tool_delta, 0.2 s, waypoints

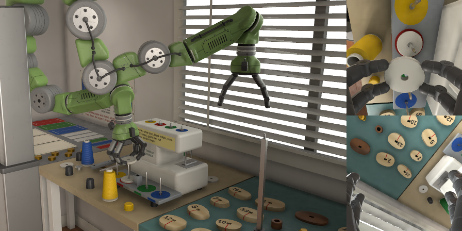R 227 241 1282, 0 100 0, -98 0 18, 126, tips 18 -74 147, 18 74 147, -18 74 147, -18 -74 147. L -157 482 1390, 8 99 6, 72 -10 69, 42, tips 19 30 132, 18 -28 132, -18 -28 132, -18 29 132. Base. Camera 606, 0 22 98, 100 -1 0

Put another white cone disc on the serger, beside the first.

R500500500500500500500m500500500 L460509503496499501485t500497499i500505498m500505498r500494498
